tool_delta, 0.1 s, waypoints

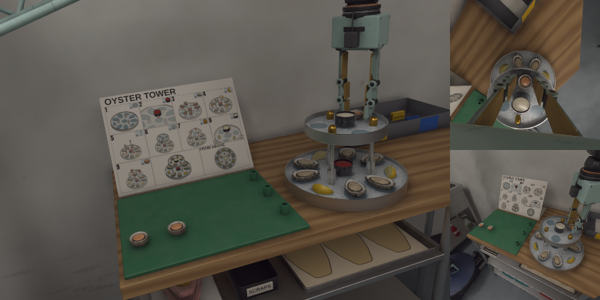R 333 308 971, 0 100 0, 76 0 -65, 50. Base. Camera 505, -3 38 92, 100 9 0

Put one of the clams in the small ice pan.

R500500500500500502502 B500500500
